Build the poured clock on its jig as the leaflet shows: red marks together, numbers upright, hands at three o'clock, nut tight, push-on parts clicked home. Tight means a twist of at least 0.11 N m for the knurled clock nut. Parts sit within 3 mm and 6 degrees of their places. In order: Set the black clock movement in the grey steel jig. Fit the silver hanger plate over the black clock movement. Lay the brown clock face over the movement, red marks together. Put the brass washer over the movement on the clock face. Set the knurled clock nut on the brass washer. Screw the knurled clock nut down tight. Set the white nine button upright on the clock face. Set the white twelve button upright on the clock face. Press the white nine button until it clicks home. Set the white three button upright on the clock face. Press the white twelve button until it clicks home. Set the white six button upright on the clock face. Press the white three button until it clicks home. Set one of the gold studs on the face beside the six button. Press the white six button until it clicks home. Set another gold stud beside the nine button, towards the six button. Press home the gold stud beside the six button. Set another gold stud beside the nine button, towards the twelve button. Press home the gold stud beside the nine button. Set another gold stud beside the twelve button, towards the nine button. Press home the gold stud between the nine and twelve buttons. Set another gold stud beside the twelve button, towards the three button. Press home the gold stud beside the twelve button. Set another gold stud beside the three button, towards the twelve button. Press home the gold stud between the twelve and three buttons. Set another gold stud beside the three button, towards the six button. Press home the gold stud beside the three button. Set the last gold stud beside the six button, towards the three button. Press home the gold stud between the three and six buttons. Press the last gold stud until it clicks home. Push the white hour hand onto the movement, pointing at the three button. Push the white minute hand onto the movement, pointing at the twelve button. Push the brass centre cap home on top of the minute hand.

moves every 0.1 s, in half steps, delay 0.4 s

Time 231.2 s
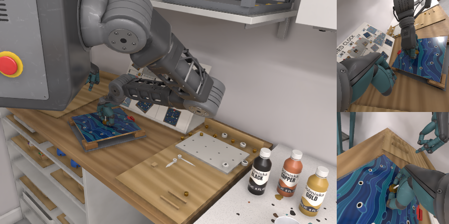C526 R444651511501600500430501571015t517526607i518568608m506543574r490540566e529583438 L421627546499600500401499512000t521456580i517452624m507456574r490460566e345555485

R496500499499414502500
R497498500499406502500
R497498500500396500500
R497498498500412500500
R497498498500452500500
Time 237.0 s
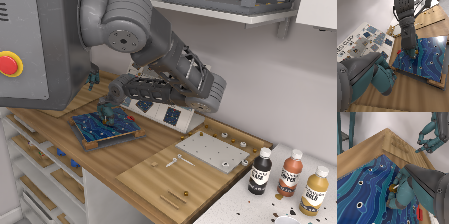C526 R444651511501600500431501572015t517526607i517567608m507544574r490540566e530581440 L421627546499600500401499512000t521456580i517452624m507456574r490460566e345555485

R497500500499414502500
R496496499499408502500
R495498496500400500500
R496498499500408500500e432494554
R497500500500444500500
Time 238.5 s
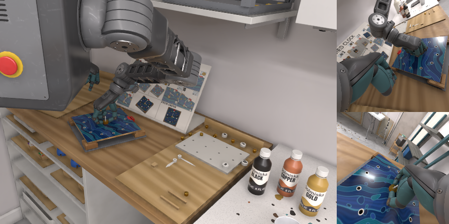C526 R443651511500600500415500447011t518529607i518564608m507544574r490540566e514572463 L421627546499600500401499512000t521456580i517452624m507456574r490460566e345555485

R502500501500556500500i501495498m500500497r500500497
R503500502500588500500t501506498i501493498m500500497r500500497
R503498502500594500500m500500497
R503500502500588500500m500500497r500500497e554488461
R503500500502582501500e542494464
R503500500502576501500t500505498i501493497m500500497r500501497
R503500500500572500500
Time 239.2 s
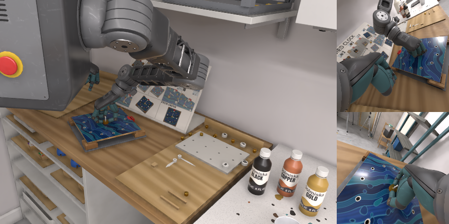C526 R443651511501600500402501478009t517529606i518563608m507544571r490540562e522572457 L421627546499600500401499512000t521456580i517452624m507456574r490460566e345555485

R502500501500574500500
R500500500500576500500m500500497r500501498
R500500500502580501500
R500500500502588501500
R503500500500602500500m500501499r499501499
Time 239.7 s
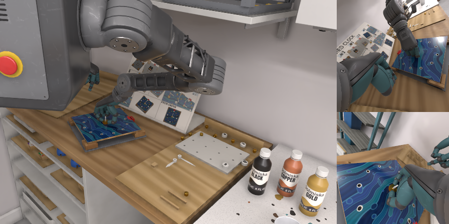C526 R444651511501600500412501547009t518529607i518563608m507544566r490541558e531572448 L421627546499600500401499512000t521456580i517452624m507456574r490460566e345555485

R503500500500610500500
R500500500501612498500
R500500500501612498500
R500500500501612498500
R500500500501612498500e384542508
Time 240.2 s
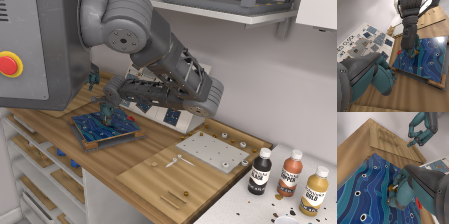C526 R444651511500600499467501594009t518529607i518563608m507544563r490542556e527585437 L421627546499600500401499512000t521456580i517452624m507456574r490460566e345555485

R498500499498612499500
R498500499498582499500
R498500499498538499500
hold
hold
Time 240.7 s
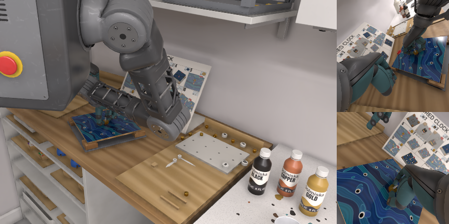C526 R444650510499600500560500580010t517529607i518563608m507545563r489543555e502601434 L421627546499600500401499512000t521456580i517452624m507456574r490460566e345555485

Ri501494497
Rt500502499i500497499
Rt500499500i500501500
Rt500497500i500503500
Rt500496501i500504500
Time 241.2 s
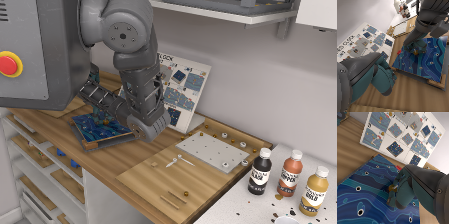C526 R444650510500600500585500553010t518529607i518563608m507545563r489543555e490603435 L421627546499600500401499512000t521456580i517452624m507456574r490460566e345555485

Rt500497500
Rt500499500m500499503r500499503
R502500501500470500500m500500506r501498506
R502500504500428500500t500501499m500500506r501497507e581484495
R504500501500398500500i500500499m500500506r501498506
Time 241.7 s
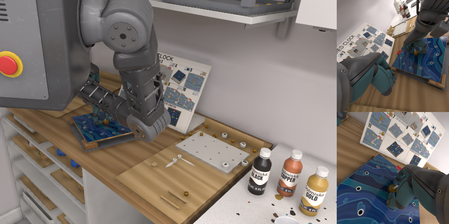C526 R444650510500600500585500553015t517526607i518566608m507545563r489543555e490603435 L421627546499600500401499512000t521456580i517452624m507456574r490460566e345555485

R503500502500390500500m500499505r500500505
R500500503500388500500m500499504e612448501
R499498504500388500500r500500502
R499498502500388503500m500500502
R497498500500388503500e576424529
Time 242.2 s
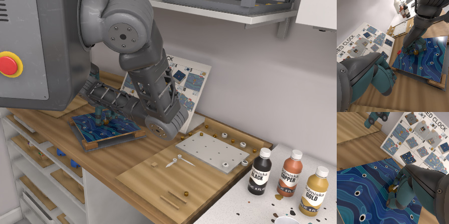C526 R444651511500600500548500588015t518526606i518567608m507544570r490540563e503600434 L421627546499600500401499512000t521456580i517452624m507456574r490460566e345555485

R499498502499396502500
R499498504499408502500
R498500503499418502500
R498498503500424503500
R499496504499426502500e496452552
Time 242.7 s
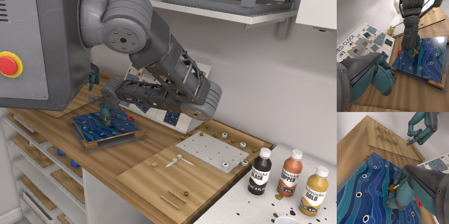C526 R444651511501600500454501589014t518526606i518567607m507543574r490540566e527585437 L421627546499600500401499512000t521456580i517452624m507456574r490460566e345555485

R499498504499428502500
R498498503499424502500
R497500498499418502500
R494498498499412502500
R496500499500402500500
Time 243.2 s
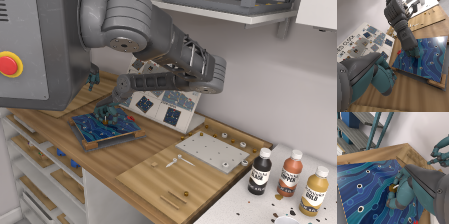C526 R444651511501600500405501532014t518526606i518567607m507543574r490540566e530569452 L421627546499600500401499512000t521456580i517452624m507456574r490460566e345555485

R496500499500406500500e430498550
R498498499500440500500
R500498500500478500500
hold
hold
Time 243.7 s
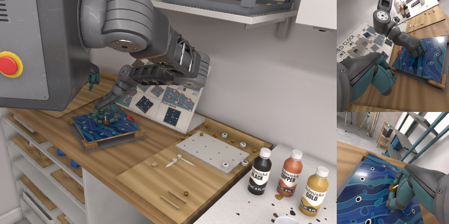C526 R443651511500600500407500463014t518526606i518567607m507543574r490540566e520571459 L421627546499600500401499512000t521456580i517452624m507456574r490460566e345555485

Rt500505500i500495500
hold
hold
Rt500499500i500499500
Rt500501499i500498499m500500499r500500499
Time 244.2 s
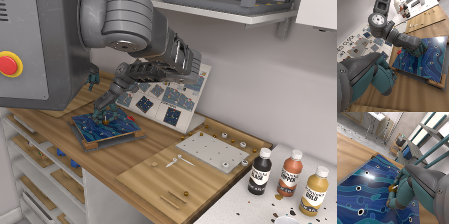C526 R443651511500600500415500447014t518526606i518567607m507543574r490540566e515570464 L421627546499600500401499512000t521456580i517452624m507456574r490460566e345555485

Rt500504498i501495498m500500497r500500497
R502502501500514500500t500505497i501495497
R502502501500552500500t500506498i501493498m500500497r500500497
R504502501500586500500m500500497r500500497
R504500501500596500500i501493498m500500497e568490453
R504502501500592500500t501506498m500500497r500500497
R503502500500584500500e543498462
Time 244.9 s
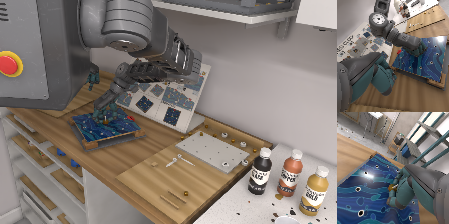C526 R443651511500600500411500453009t518529606i518564607m507543572r490540563e515570463 L421627546499600500401499512000t521456580i517452624m507456574r490460566e345555485

R503502500500576500500m500500497r500501497e529522454
R503502500500572500500
R501502498502574501500m500500497r500501498
R501502498502578501500
R501502498500580500500m500501498r500501499
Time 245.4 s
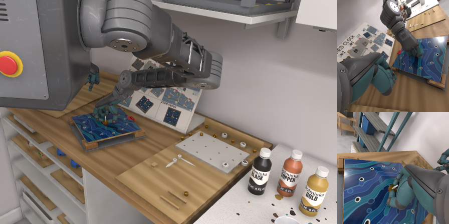C526 R444651511501600500404501529009t518530606i518563608m507543568r490540559e529569453 L421627546499600500401499512000t521456580i517452624m507456574r490460566e345555485

R501502498500588500500
R501502498500600500500
R501502498501610498500m500501499r499501499
R501502498501614498500
R500500500501614498500
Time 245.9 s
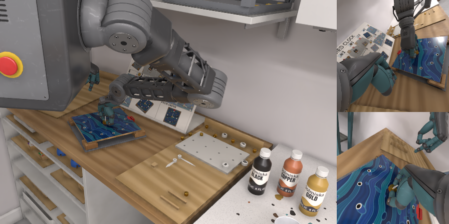C526 R444650511500600499443501582009t518530607i518563608m507544564r490542557e531578442 L421627546499600500401499512000t521456580i517452624m507456574r490460566e345555485

R500500500501612498500e390554497
R500500500500612497500
R498500499498612499500
R498500499498582499500
R498500499500538497500
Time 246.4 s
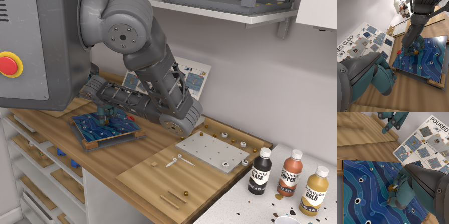C526 R444650511499600500535500594010t517529607i518563608m507545563r489543556e513596434 L421627546499600500401499512000t521456580i517452624m507456574r490460566e345555485

hold
R500500500498502499500
hold
Ri501494497
Rt500502499i500497499
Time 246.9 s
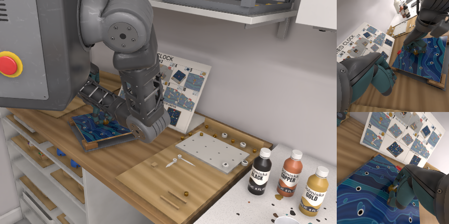C526 R444650510500600501585500553010t517529607i518563608m507545563r489543556e490603435 L421627546499600500401499512000t521456580i517452624m507456574r490460566e345555485

Rt500499500i500501500
Rt500497500i500503500
Rt500496501i500504500
Rt500497500
R500502500500498500500t500499500m500499502r500499502
R502502501500468500500m500499506r500499505e540492500
R502500501500426500500
